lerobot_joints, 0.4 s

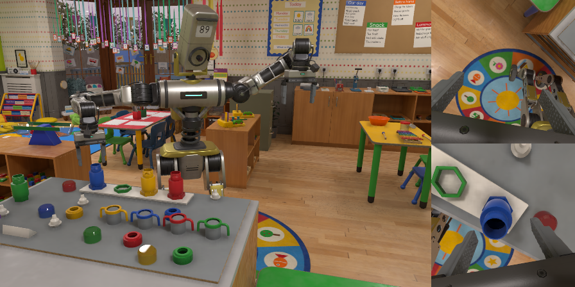R joints 108 116 -110 133 -98 93 0, 223 -432 134, 0 -1 -100, 30 -96 1, 78. L joints -1 119 20 105 123 -99 23, 337 386 370, 0 0 -100, 0 -100 0, 110. Torso joints 419. Base. Camera 1593 -222 571, -94 20 -27, 21 98 0
{"right_j1.pos": 108.2, "right_j2.pos": 116.4, "right_j3.pos": -109.5, "right_j4.pos": 132.5, "right_j5.pos": -98.3, "right_j6.pos": 93.2, "right_j7.pos": 0.0, "right_grip.pos": 71, "left_j1.pos": -0.8, "left_j2.pos": 118.5, "left_j3.pos": 20.5, "left_j4.pos": 104.7, "left_j5.pos": 122.9, "left_j6.pos": -99.5, "left_j7.pos": 22.9, "left_grip.pos": 100, "t1.pos": 418.9, "forward.pos": 0.0, "left.pos": 0.0, "turn_left.pos": 0.0}

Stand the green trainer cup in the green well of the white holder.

{"right_j1.pos": 110.8, "right_j2.pos": 113.0, "right_j3.pos": -106.9, "right_j4.pos": 113.4, "right_j5.pos": -97.1, "right_j6.pos": 98.9, "right_j7.pos": -10.9, "right_grip.pos": 71, "left_j1.pos": -0.7, "left_j2.pos": 118.1, "left_j3.pos": 20.2, "left_j4.pos": 105.2, "left_j5.pos": 122.5, "left_j6.pos": -99.2, "left_j7.pos": 23.1, "left_grip.pos": 100, "t1.pos": 422.9, "forward.pos": 0.0, "left.pos": 0.0, "turn_left.pos": 0.0}
